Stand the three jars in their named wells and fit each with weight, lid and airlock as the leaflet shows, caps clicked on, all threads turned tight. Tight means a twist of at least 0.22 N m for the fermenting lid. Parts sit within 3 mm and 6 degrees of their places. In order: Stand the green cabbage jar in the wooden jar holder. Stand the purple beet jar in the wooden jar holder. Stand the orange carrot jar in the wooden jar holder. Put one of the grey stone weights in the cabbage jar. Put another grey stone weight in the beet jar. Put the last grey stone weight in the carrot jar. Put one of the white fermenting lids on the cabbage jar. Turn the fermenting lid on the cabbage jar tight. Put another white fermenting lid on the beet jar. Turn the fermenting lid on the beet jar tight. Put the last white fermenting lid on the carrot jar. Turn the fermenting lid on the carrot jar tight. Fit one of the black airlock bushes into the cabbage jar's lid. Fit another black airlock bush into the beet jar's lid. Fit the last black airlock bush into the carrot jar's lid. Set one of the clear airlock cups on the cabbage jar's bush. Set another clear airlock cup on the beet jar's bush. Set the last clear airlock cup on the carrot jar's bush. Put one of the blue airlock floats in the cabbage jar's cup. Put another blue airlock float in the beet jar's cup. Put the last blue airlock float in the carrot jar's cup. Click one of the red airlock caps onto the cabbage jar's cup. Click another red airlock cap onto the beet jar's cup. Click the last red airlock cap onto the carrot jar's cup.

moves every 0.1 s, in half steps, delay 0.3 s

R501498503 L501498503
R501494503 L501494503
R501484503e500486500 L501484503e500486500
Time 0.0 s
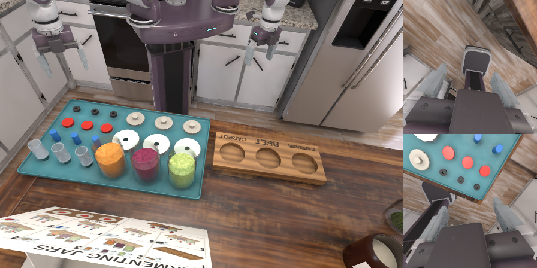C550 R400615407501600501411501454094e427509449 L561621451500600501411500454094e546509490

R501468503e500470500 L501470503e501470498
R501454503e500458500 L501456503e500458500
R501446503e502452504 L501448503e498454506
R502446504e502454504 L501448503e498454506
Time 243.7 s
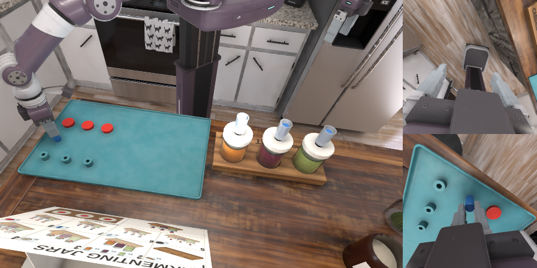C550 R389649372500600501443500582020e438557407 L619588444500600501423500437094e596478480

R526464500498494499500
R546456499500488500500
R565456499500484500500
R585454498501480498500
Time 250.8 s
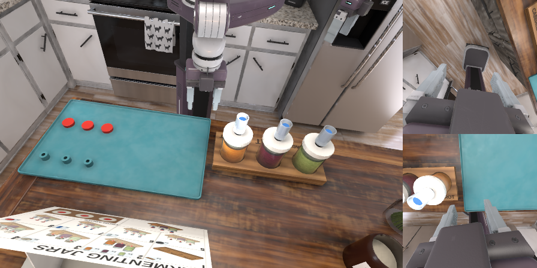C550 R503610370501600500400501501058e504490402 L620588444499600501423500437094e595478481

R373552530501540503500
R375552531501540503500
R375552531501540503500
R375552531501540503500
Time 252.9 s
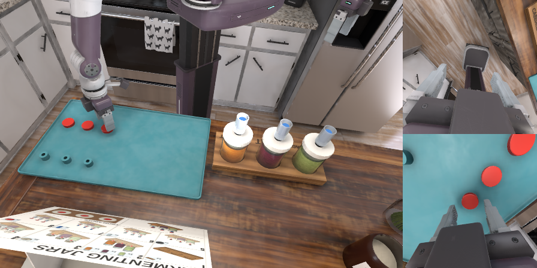C550 R426651387500600500435500576058e448530405 L620588444500600501423500437094e596478481

R499526502
R502516501
hold
hold
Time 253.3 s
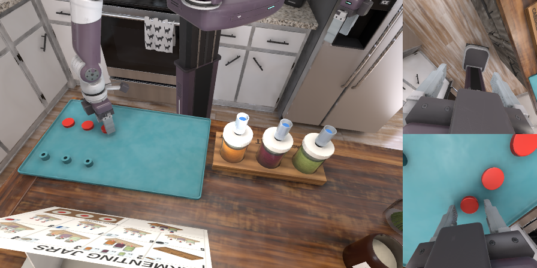C550 R426656387500600500435500576058e447534405 L619588444500600501423500437094e596478481

hold
R501498503
R501498503500500500472
hold
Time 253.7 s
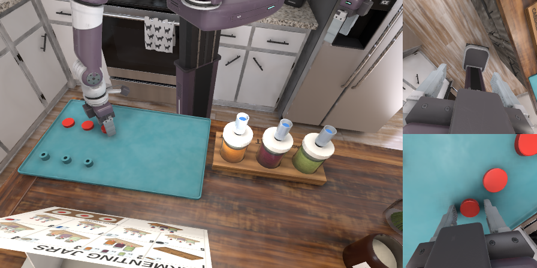C550 R426658386500600500435500576058e447536404 L620588444500600501423500437094e596478481

hold
hold
hold
hold
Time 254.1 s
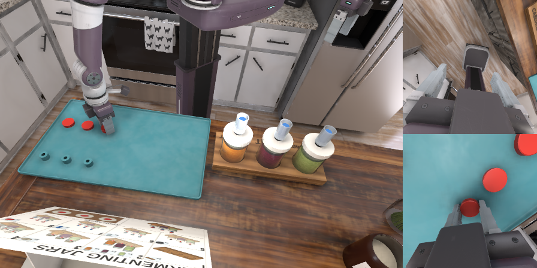C550 R426658387500600500435500576039e447536404 L620588444500600501423500437094e596478481

hold
hold
R502498501
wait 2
R502490501
R503482502
R512468500500498500500
R521454497500494500500
R539444495500488500500
R558442492501484498500
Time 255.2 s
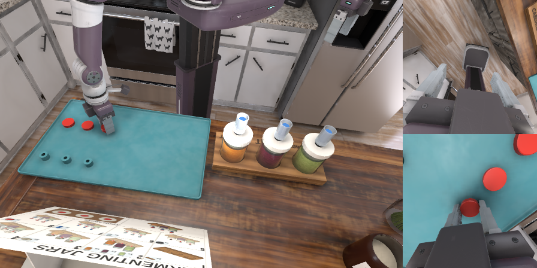C550 R426657386500600500435500576039e447535404 L619588444500600501423500437094e596478481

R577442488501480498500
R594442485501474498500
R610442481501470498500
R620442480501468498500
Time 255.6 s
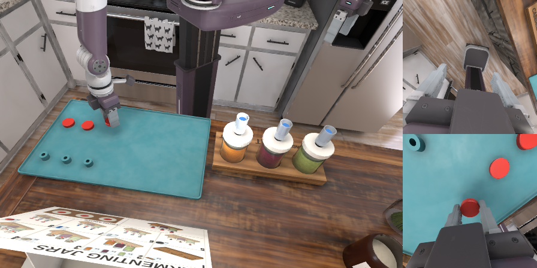C550 R433646385499600500430500571039e452524403 L619588444500600501423500437094e596478481

R626442479499466497500
R627444480499464497500
R626444479499464497500
R625442481501466498500
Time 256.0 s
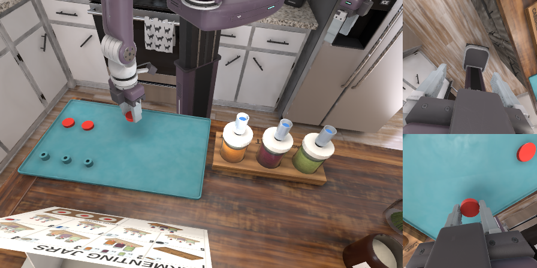C550 R455634381499600500417499556039e468510399 L620588443500600501423500437094e596478481

R626442479501466498500
R626442479501466496500
R627442480501464496500
R626442482501464496500
